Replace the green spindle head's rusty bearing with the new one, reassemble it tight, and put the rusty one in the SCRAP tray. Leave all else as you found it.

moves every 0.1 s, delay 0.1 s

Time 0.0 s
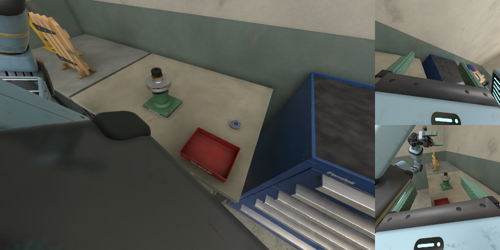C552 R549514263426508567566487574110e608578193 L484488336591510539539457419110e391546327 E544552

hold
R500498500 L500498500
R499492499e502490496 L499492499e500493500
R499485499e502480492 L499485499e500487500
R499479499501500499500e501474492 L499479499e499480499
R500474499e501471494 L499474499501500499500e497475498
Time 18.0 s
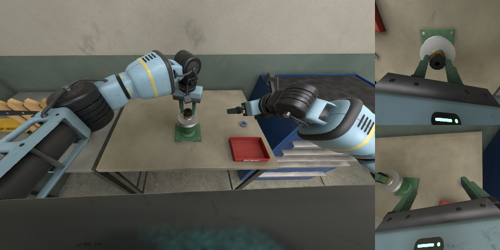C550 R557590348479572566595500531110e630573268 L502601352501600500403501525037e440549306 E498550

hold
L500500500500500500500
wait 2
L500500500500476500500e501505500
L500500500500451500500
L500500500500442500500
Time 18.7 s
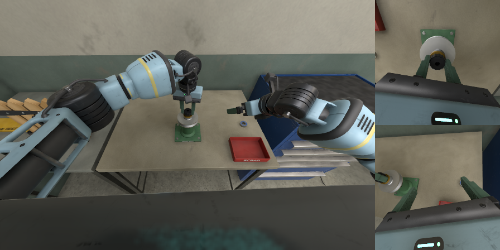C550 R557590348479572566595500531110e630573268 L502600352500600500400500501036e440551306 E498550

L500500500499442500500
L500500500499442500500
L499500500499442500500
L499500500499442499500
L499500500499442500500
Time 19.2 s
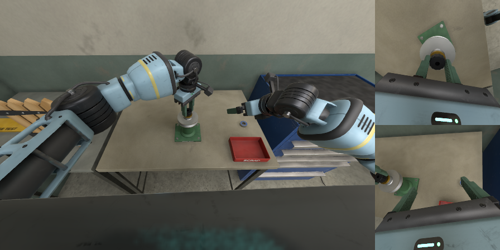C550 R557590348479572566595500531110e630573268 L502600352500600500453500412036e441552305 E498550

L499500500500442500500
L499500500500442500500e501507499
L499500500499441500500
L499500500499441499500
L499500500499441499500
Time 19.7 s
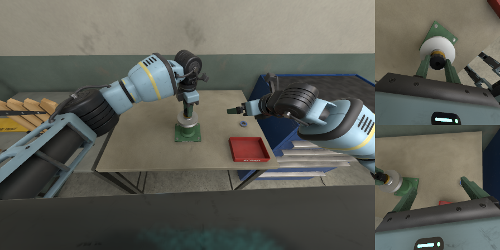C550 R557590348479572566595500531110e630573268 L502600352499600500557501418036e441554305 E498550

L499500499499442499500
L499500499499441499500
L500500499499442499500
L500500499499442499500e503508498
L500500499499442499500
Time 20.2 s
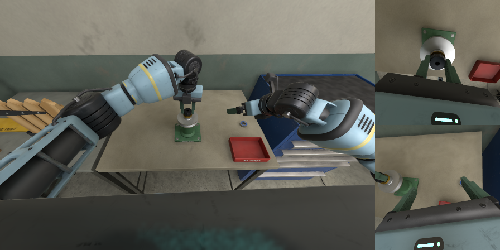C550 R557590348479572566595500531110e630573268 L502600352499600500599501512036e443557304 E498550

L500500499499442499500
L500500499500442499500
L500500500500442499500
L500500500500442499500
L500500500500442499500e503511498
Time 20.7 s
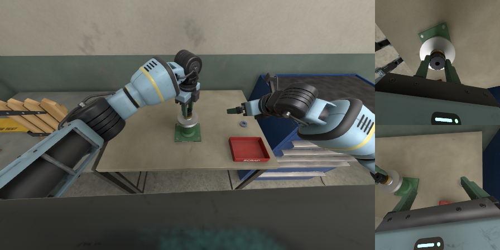C550 R557590348479572566595500531110e630573268 L502600352499600500535500593036e444560304 E498550

L500500500500445499500
L500500500500465499500
hold
hold
hold
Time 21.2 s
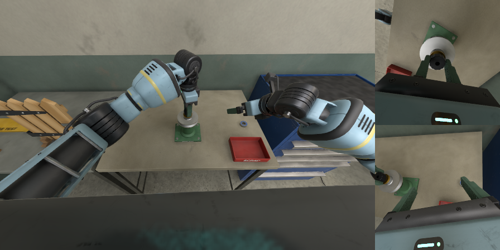C550 R557590348479572566595500531110e630573268 L502600352500600500473500596036e445563303 E498550

L500500500500500499510
hold
hold
hold
L500500500500513500504
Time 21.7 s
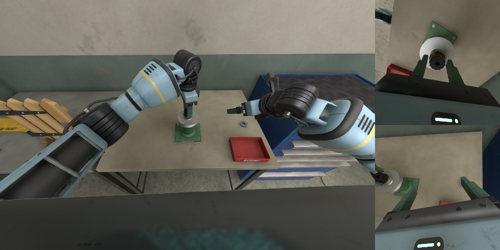C550 R558590348479572566595500531110e630573268 L502600352500600500473500596046e445563303 E498550

L500500500501536500500
L500499500501552500504
L500500500500557500500
L500500500500559501504
L500500500501558500500
